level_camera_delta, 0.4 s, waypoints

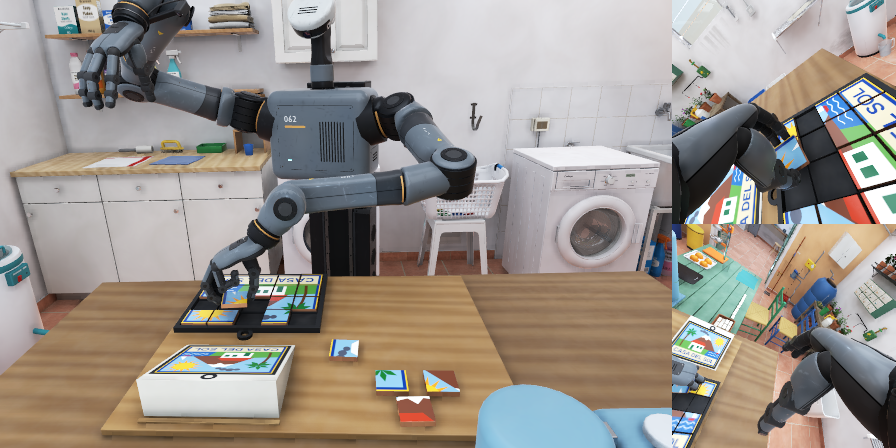R -380 44 838, 0 100 0, -30 0 -96, 96, tips 17 -13 122, 29 106 123, 6 107 125, -18 107 121. L -219 429 792, -7 100 -1, 99 7 14, 46, tips 16 -14 123, 26 -76 125, 6 -76 124, -13 -42 57. Base. Camera 497, -1 34 94, 100 3 0

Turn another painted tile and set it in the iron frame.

R500500500i500500500m500500500r500500500 L435507535500519502485t501492499i500504499m500504499r500501500 B500500500
